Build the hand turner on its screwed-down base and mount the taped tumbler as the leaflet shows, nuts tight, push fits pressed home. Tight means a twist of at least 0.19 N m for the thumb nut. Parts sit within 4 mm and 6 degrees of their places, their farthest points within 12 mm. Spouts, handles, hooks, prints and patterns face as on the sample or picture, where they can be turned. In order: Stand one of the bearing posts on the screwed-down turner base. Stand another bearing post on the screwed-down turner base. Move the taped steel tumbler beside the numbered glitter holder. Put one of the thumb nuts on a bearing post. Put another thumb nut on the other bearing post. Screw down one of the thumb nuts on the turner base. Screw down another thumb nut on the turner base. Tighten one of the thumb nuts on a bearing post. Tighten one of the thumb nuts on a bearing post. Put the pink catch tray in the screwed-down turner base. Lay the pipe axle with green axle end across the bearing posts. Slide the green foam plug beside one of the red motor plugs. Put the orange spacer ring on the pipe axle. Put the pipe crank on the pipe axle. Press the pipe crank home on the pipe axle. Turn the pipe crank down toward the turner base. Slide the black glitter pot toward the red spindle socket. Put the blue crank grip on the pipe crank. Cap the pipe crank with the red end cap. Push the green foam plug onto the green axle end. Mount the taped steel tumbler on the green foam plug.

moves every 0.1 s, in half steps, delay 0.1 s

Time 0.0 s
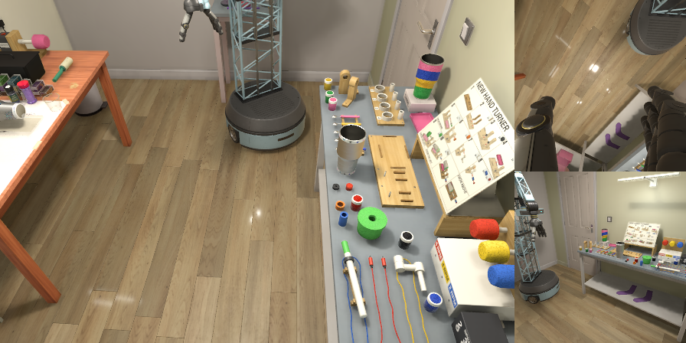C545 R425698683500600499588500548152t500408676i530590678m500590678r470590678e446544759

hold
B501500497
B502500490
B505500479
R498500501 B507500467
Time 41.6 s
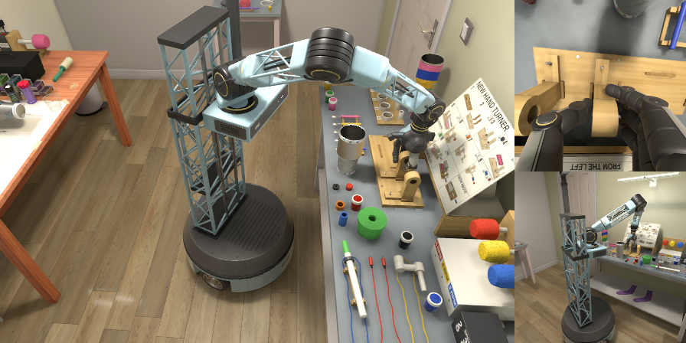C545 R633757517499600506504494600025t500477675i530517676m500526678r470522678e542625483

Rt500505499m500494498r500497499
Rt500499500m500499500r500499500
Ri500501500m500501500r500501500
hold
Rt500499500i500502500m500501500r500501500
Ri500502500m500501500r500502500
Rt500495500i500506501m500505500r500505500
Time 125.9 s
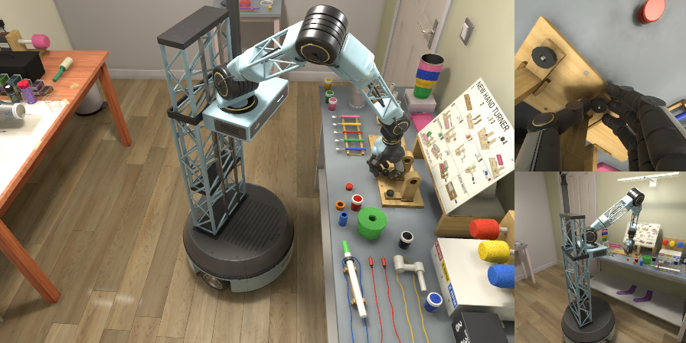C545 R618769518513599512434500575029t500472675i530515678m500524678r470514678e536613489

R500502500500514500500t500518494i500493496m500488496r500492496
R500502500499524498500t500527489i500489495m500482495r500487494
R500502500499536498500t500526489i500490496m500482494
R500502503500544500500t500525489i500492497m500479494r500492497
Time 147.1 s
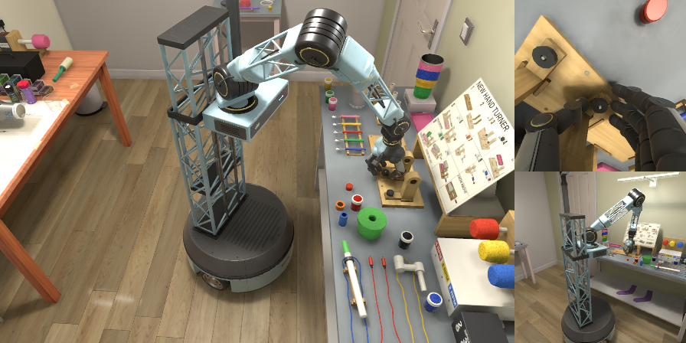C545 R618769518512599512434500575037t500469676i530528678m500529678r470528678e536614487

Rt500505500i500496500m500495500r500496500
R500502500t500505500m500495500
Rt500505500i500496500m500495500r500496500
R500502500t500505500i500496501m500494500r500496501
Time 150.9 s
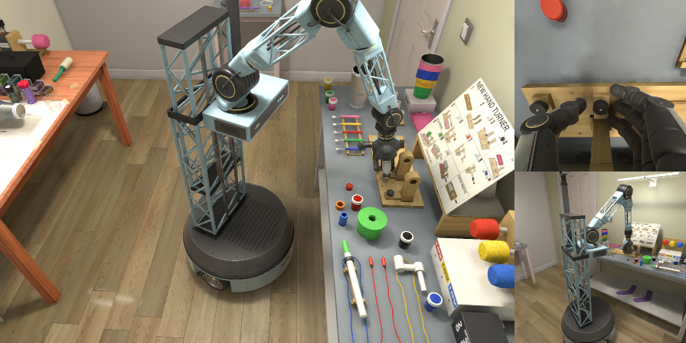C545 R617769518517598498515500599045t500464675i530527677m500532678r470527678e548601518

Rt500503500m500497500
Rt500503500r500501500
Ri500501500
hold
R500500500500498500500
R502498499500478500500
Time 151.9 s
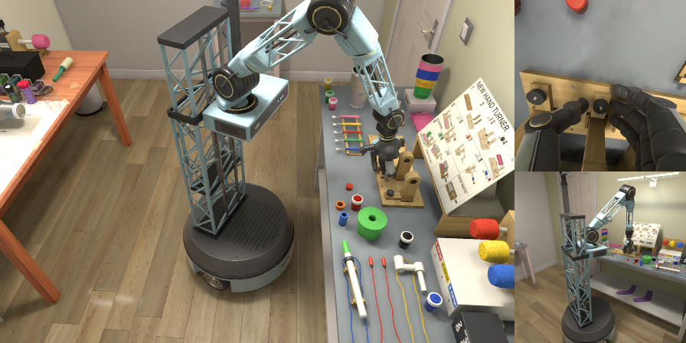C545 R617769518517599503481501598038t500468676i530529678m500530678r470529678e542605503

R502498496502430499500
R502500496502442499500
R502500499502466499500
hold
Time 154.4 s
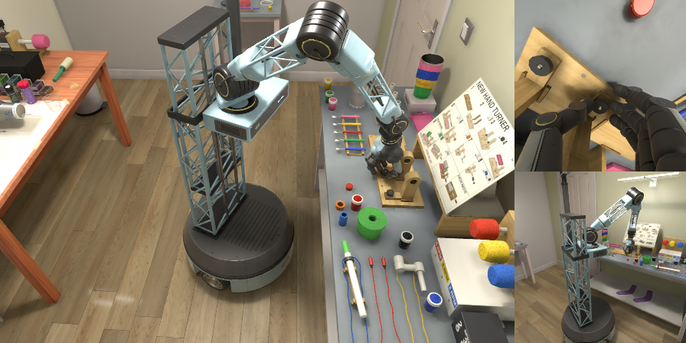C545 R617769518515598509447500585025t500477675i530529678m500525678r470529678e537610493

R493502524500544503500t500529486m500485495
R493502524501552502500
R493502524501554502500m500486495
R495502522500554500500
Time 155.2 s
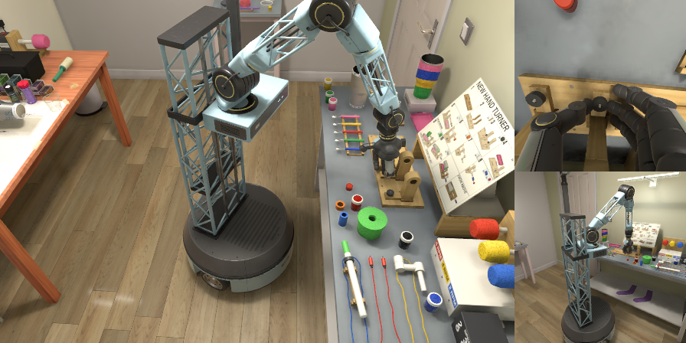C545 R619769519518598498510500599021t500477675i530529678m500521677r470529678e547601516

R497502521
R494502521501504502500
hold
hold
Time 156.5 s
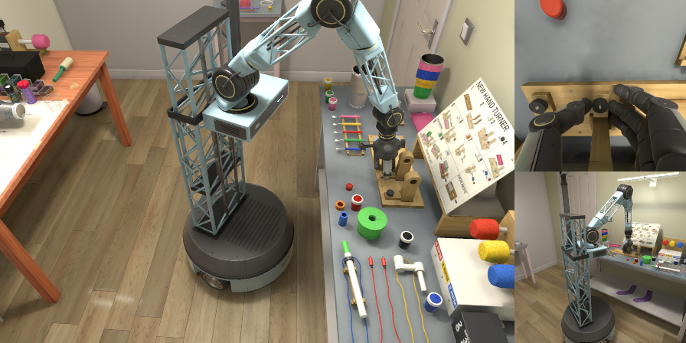C545 R618769518517598497515500599029t500473675i530533678m500525677r470532678e548601517

R489464496498496501500t500497500i500498500m500503500r500499500
R477444488498488501500t500497501m500503501r500498500e448464491
R462446469498472504500t500497501i500498500m500503501e439468473
R451464450499458508500t500497501e439480457
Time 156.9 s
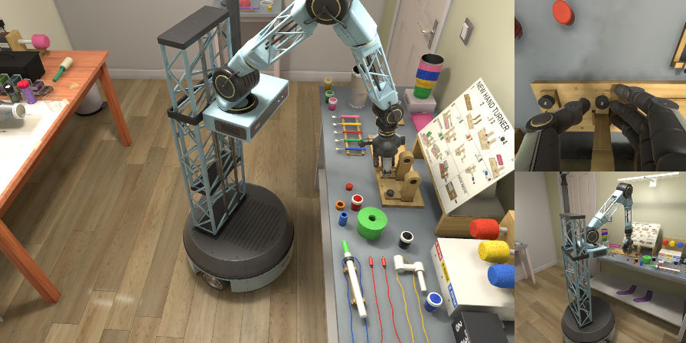C545 R615762517517599497510501600035t500470675i530532678m500528677r470532678e539596516

R451476437499450508500i500499500m500502500e444490451
R472490435501448504500e455508439
R497500433504446502500m500501500e463530417
R514512429506446501500e467548400
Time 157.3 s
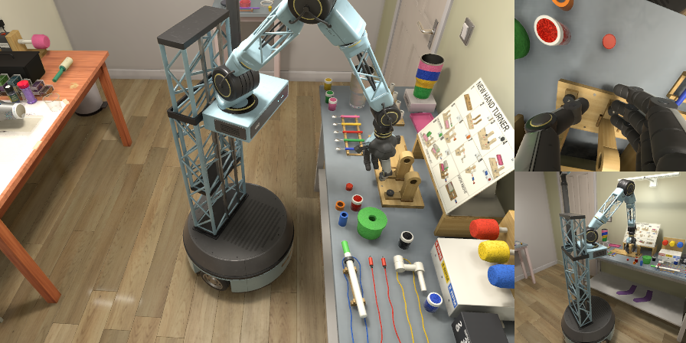C545 R607758505513599501476502597039t500468676i530531678m500530678r470531678e530597503

R528522427505446496500e475564394
R543534433504448492500
R541542453504462492500
R525544480
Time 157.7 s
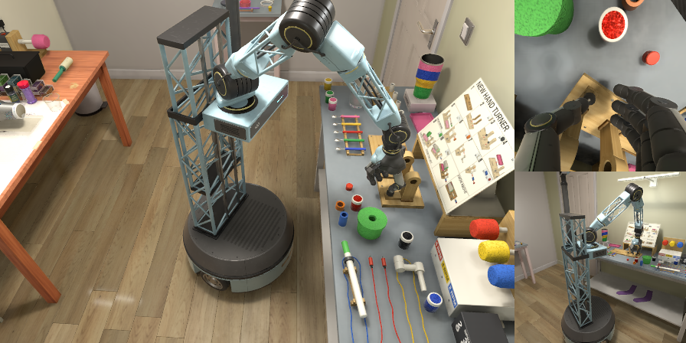C545 R613763491513599509443500582039t500468676i530531678m500530678r470531678e527611484

R508532501
R504522507
R501512502
R500504500500500500500
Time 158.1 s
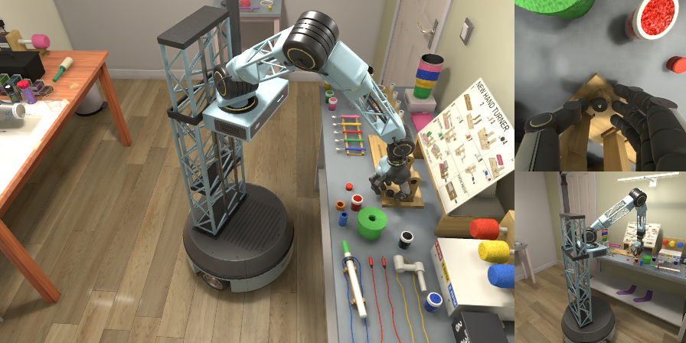C545 R615769490514598511440500580039t500468676i530531678m500530678r470531678e529614482

hold
hold
hold
Rt500516500m500492502
Rt500525493m500484495
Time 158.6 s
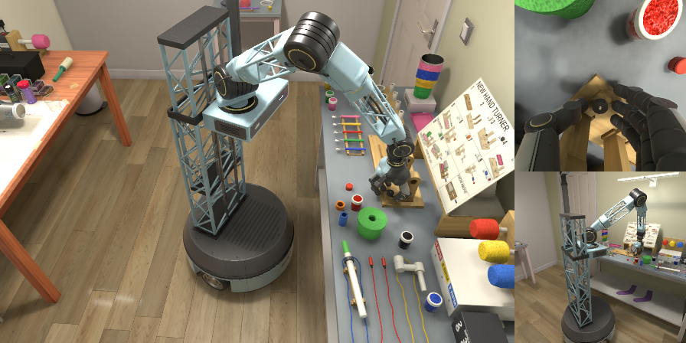C545 R615769490514598511439500580039t500468676i530531678m500530678r470531678e529615482

Rt500525492m500484495
Rt500528488m500484494
Rt500529485
Rt500529484
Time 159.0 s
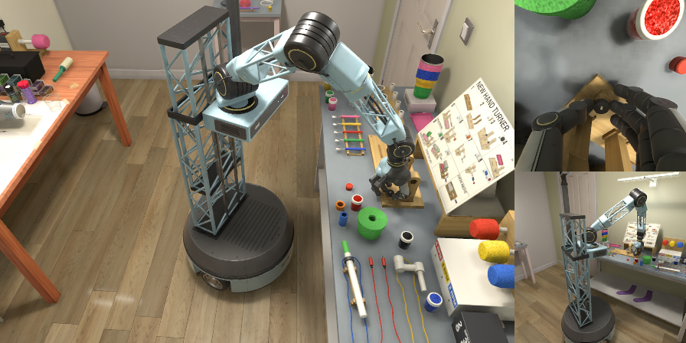C545 R616769490514598510440500580025t500478675i530531678m500526678r470531678e529615482

Rm500482494
hold
hold
R493500511
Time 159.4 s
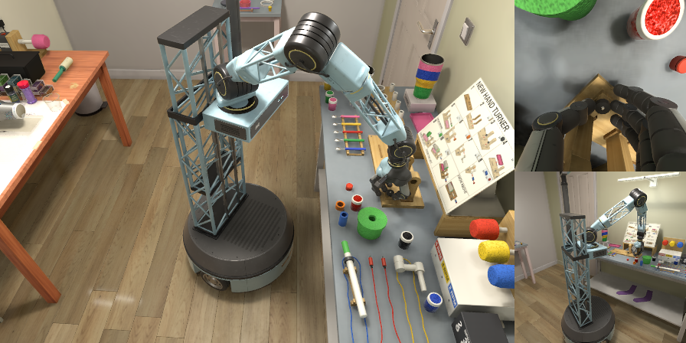C545 R616769489514599511441499581024t500480674i530531678m500527678r470531678e529615482

R490500516
R487500519499498498500
R484500521500500500500
R484500521500510500500
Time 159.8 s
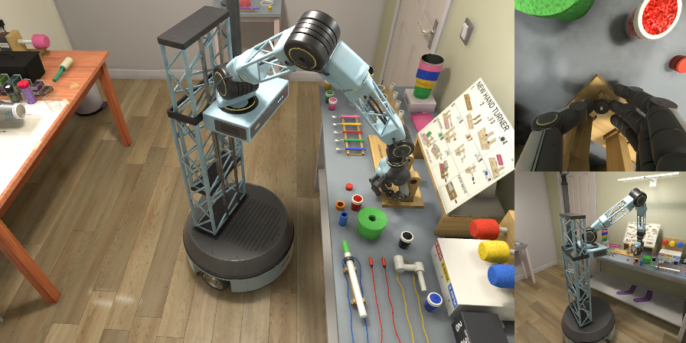C545 R615769490515598510442501582024t500478675i530531678m500525678r470531678e529613483

R485502520501520502500
R488502520501534502500
R491502520501544502500
R492500522501550502500
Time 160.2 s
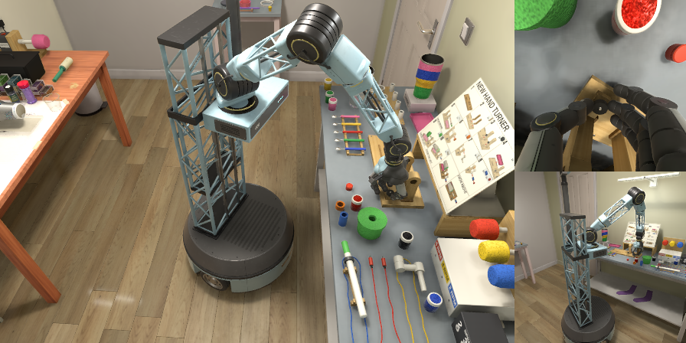C545 R615769490517598507461501592021t500478674i530531678m500522677r470531678e532610489

R493500524500552503500
R496500524500554503500
R498500523501552502500
R498502523501548502500
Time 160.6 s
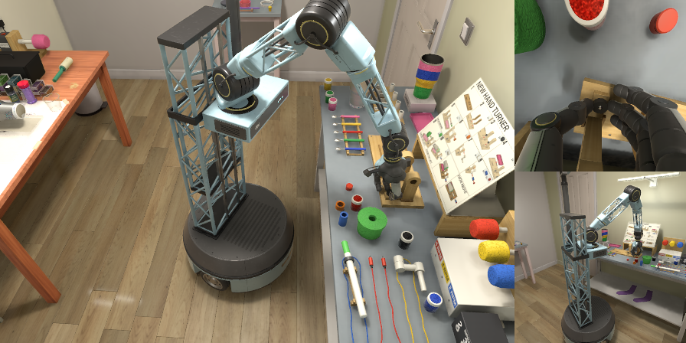C545 R616769491518598500495501600021t500477674i530531678m500521676r470531678e539605500

R497500521501542502500
R497500521501528502500
hold
hold
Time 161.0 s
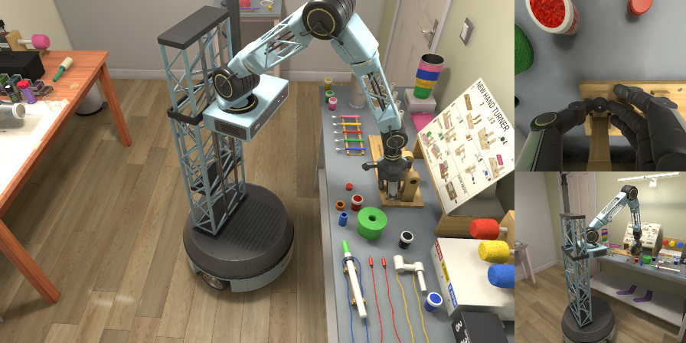C545 R616769491518598497515500599021t500477674i530531678m500521676r470531678e542604506

R496500511t500523490m500490497
R497500500t500508497m500497499
R497500500t500499500m500499500
Ri500501500m500499500r500501500
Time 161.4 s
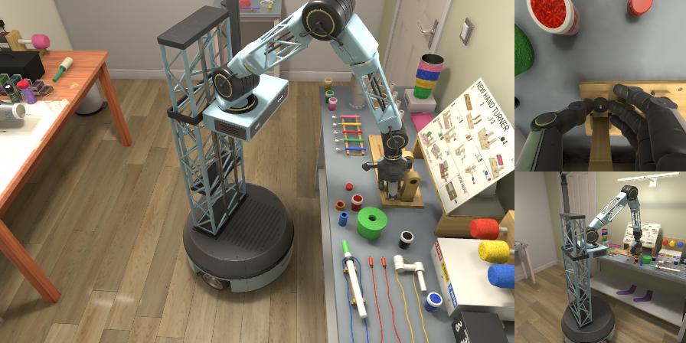C545 R616769491517598498514500599023t500477674i530531678m500523677r470531678e542604505

Rt500499500i500502500m500500499r500502500
R497500500t500499500m500501500
Rt500498500i500504500m500503500r500504500
Rt500497500i500503500m500504500r500503500
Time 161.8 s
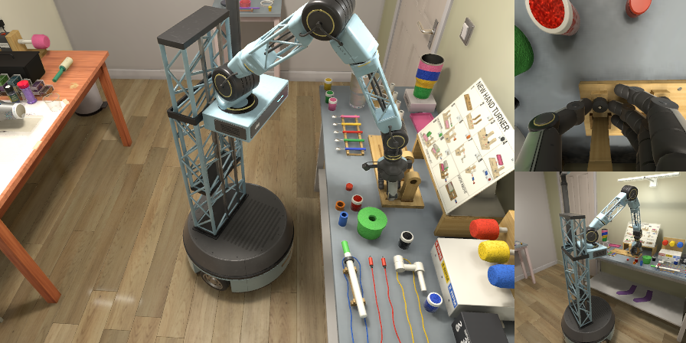C545 R616769491517599498515500599027t500474675i530533678m500524677r470533678e542604505

Ri500501500r500501500
R492482506t500495500i500501500m500505500r500501500
R476448518t500491501i500504500m500508501r500504500
R467424545t500488501i500507500m500511501r500508500
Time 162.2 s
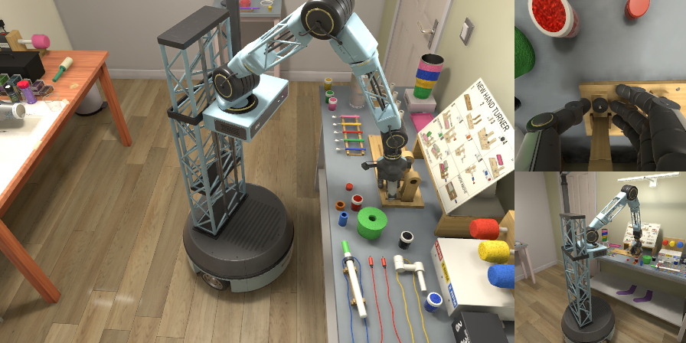C545 R614765492517599498515500599037t500469675i530535678m500530677r470535678e539601506

R471428581t500486501i500510500m500513501r500510500
R491450611498500501500t500486500i500511500m500513501r500512500
R518466625t500486500i500512500m500513500r500512500
R539474626501506502500t500487500i500512500m500512500r500512500
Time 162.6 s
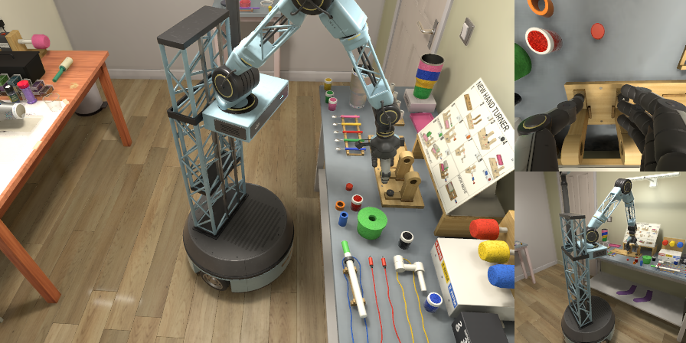C545 R612754512517598497515501599067t500454676i530547678m500544678r470548678e535590522

R552480623504516502500t500487500i500512500m500512500r500512500e533496569
R558486615505528503500t500487500i500512500m500512500r500512500e539504566
R563490608507538505500t500487500i500512500m500512500r500512500
R568494605507546505500t500487500i500512500m500512500r500512500
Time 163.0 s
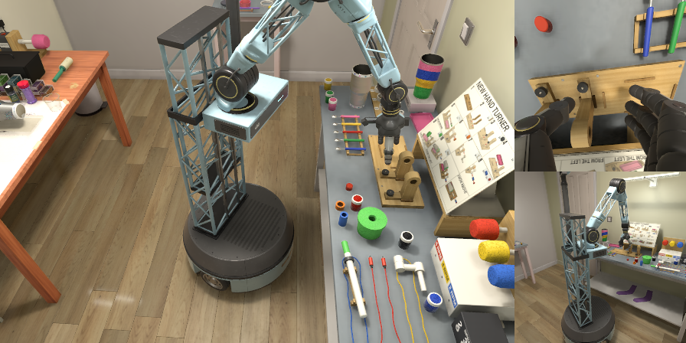C545 R623750535515599497532498595096t500440676i530561678m500559678r470562678e543590536

R575498607507550505500t500489500i500510500m500511500r500510500
R582500609507552505500i500505500m500507500r500505500
R588504607507550505500r500501500
R591506604507548505500i500499500r500499500
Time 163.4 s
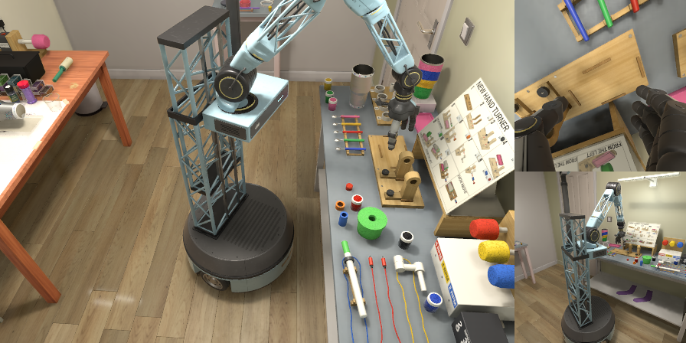C545 R639750556510599498563495577115t500430676i530570679m500569678r470571678e555596551

R595510600505546503500
R600512596505546503500r500499500
R605516593505548503500
R608520584505552503500
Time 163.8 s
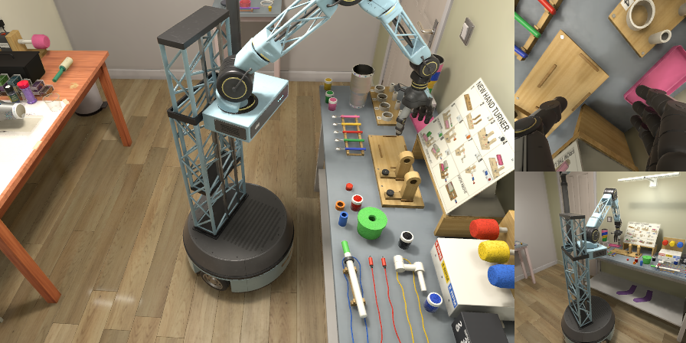C545 R659753576506600499585496553116t500429676i530569678m500569678r470570678e568608565

R611526575504558505500
R607528564504562505500
R598530546501562504500
R582526531501554504500
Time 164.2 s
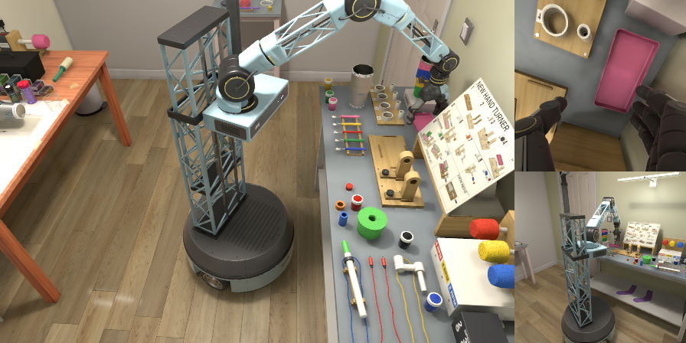C545 R680758590501600500599499513117t500429676i530569678m500569678r470570678e581628577

R550518513501534502500
hold
hold
hold
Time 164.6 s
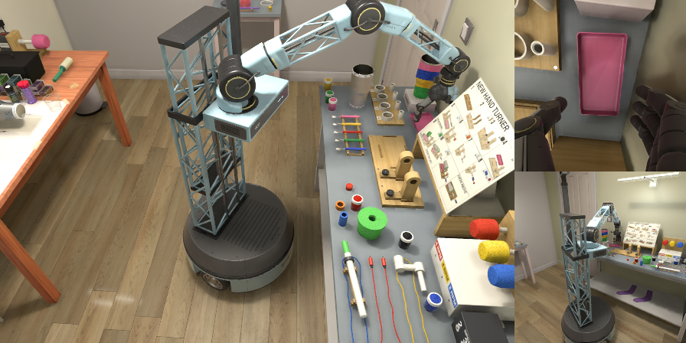C545 R686760592499600500600501498117t500429676i530569678m500569678r470570678e585636579

hold
hold
hold
R500498497
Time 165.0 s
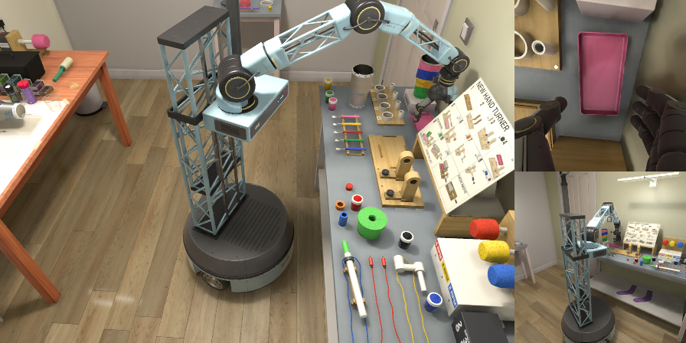C545 R686760592500600500600500499117t500429676i530569678m500569678r470570678e585636579

hold
R500498497
hold
hold
R499528506
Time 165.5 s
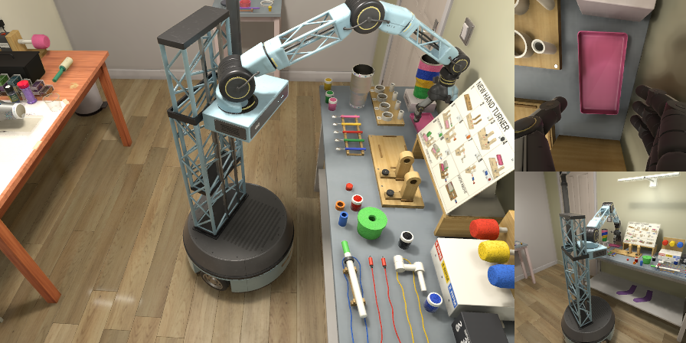C545 R686760591500600500600500499117t500429676i530569678m500569678r470570678e585636579

R498556510499498498500
R498574510
R498560504
R499540498500500500500
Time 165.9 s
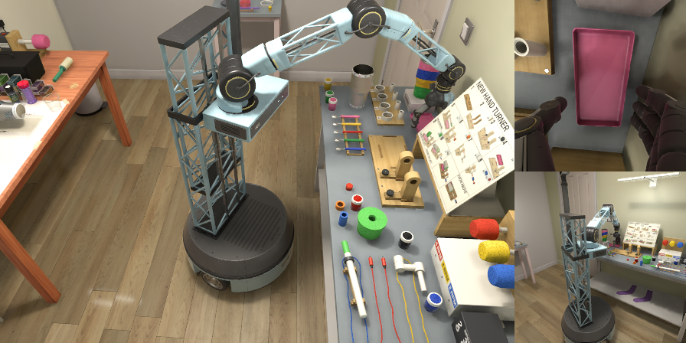C545 R686772593500600500600500499117t500429676i530569678m500569678r470570678e588642580

R500524500
R500512500
hold
hold
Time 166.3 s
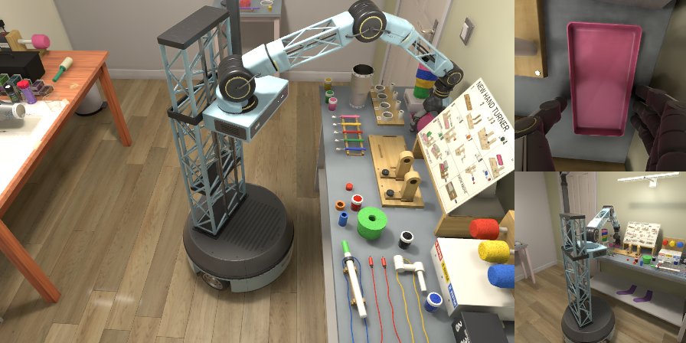C545 R686775592500600500600500499117t500429676i530569678m500569678r470570678e589645580

R500498500
hold
hold
hold
R498500501
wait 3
Rt500501500m500499500r500499500
R500500500500502500500t500505500i500496500m500495500r500495500
Rt500508500i500492500m500492500r500492500
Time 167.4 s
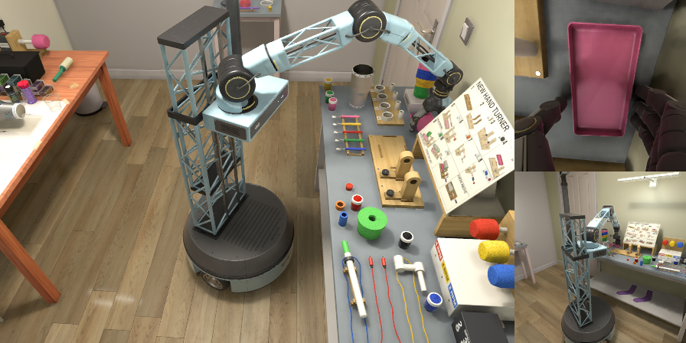C545 R686775593500600500600500499115t500430676i530569678m500568678r470569678e588644580

Rt500511500i500490500m500489500r500490500
Ri500489500m500489500r500489500
Rt500506500i500496500m500495500r500495500
Rt500493500i500496500m500501500r500495500
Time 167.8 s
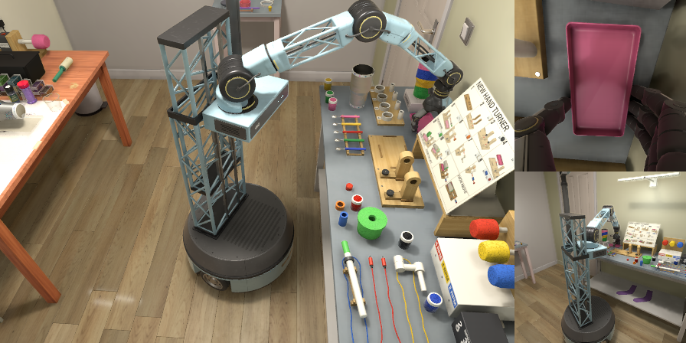C545 R686775593500600500600500499097t500438676i530558678m500558678r470559678e588644580

Rt500496500i500500499m500499500r500499500
Rt500501500i500498500m500497500
R497484500500496500500t500509500i500495500m500492500r500495500
R496454498500492500500t500510500i500494500r500494500
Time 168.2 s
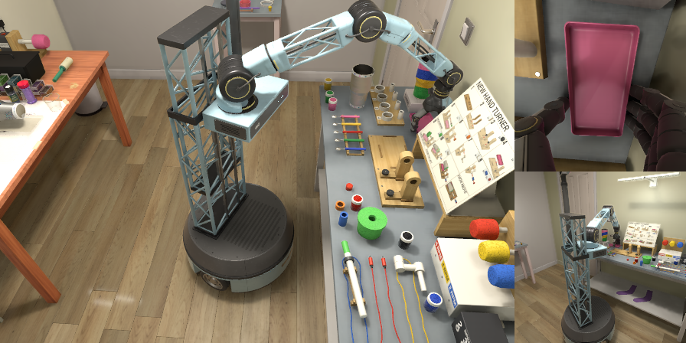C545 R686775593500600500600500499097t500436676i530557678m500556678r470557678e588644580

R486418496500474500500t500509500i500494500m500493500r500493500
R471390493500448500500t500509500i500494500
R451378488501426502500
R439376480501414502500
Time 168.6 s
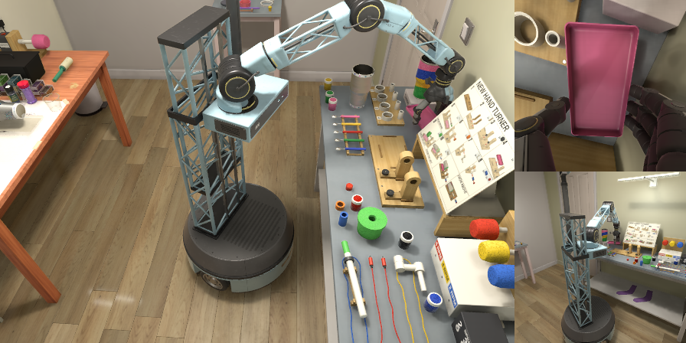C545 R680755592501600500595499530096t500436676i530555678m500555678r470555678e581628576

R427384472501410502500i500495500
R420396465500408503500
R414410459500408503500
R411424454500408503500
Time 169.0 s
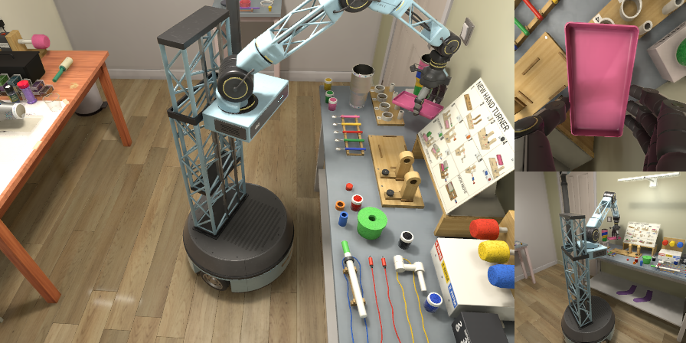C545 R665735586501600500559500580096t500436676i530555678m500555678r470555678e567607564

R410442450500408503500
R411460449500408503500
R416484448500408503500
R421504446501408504500
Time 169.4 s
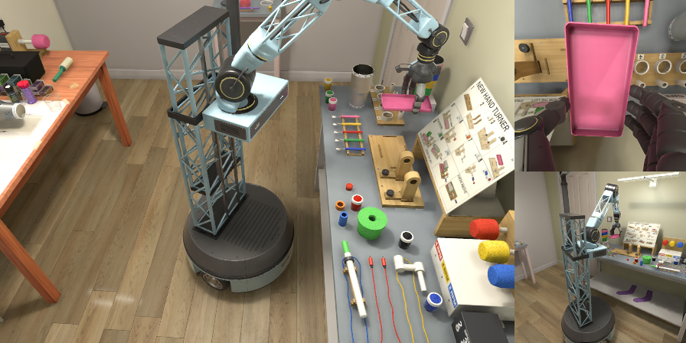C545 R648726576501600499500501600096t500436676i530555678m500555678r470555678e553594551

R427524446501408504500
R437544448501408502500
R446564454501410502500
R458580459501410502500
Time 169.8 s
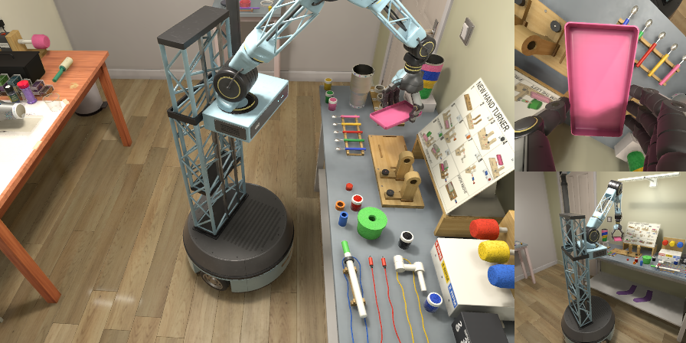C545 R635734566501600500440501580096t500436676i530555678m500555678r470555678e548593539

R474594465500408503500
R487606472500408500500
R498608478500416500500
R501604486500430500500e552568462
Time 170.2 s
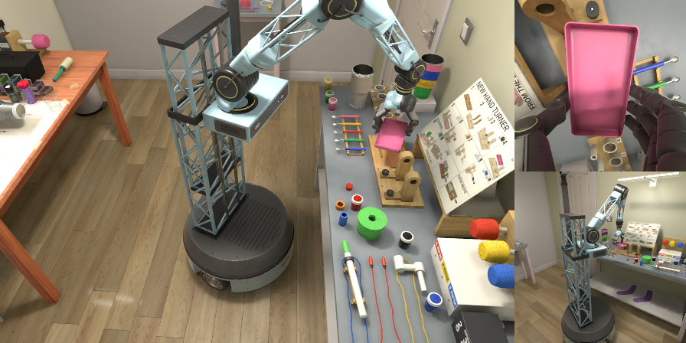C545 R631754560500600500405500530096t500436676i530555678m500555678r470555678e556604526

R504584492500452500500e543556480
R502558496500476500500e529536494
R502530499
hold
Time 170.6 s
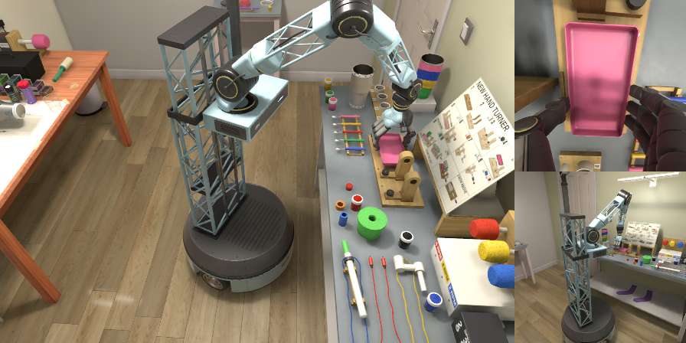C545 R632767558499600500400499507096t500436676i530555678m500555678r470555678e562613524

hold
hold
hold
R505502503
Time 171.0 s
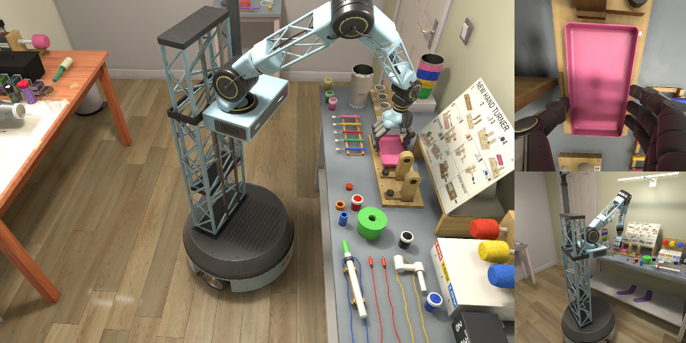C545 R632768558500600500400500508096t500436676i530555678m500555678r470555678e563613524

R512504508
R519506513
R521506516
R516508513499502498500
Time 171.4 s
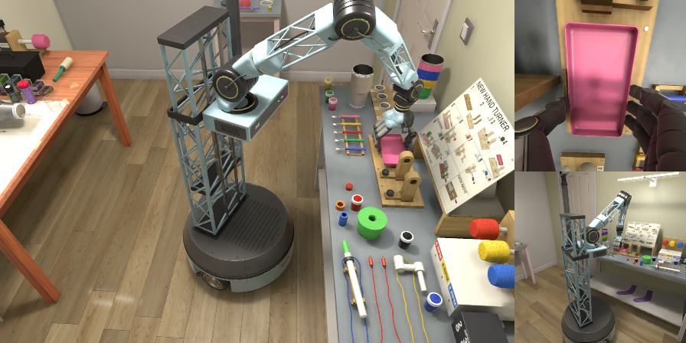C545 R635769561500600500400500508096t500436676i530555678m500555678r470555678e565615525

R512508508
R505508503
R500508500
hold
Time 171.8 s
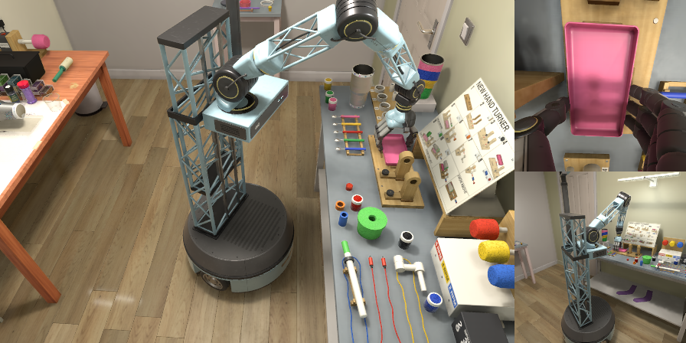C545 R637770562500600499400500509096t500436676i530555678m500555678r470555678e567616527

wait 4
Rt500505500i500498500m500497500r500497500
Rt500499500i500499500m500499500r500499500
Ri500501500m500501500r500501500
hold
Rt500499500i500502500m500502500r500502500
Ri500502500m500502500r500502500
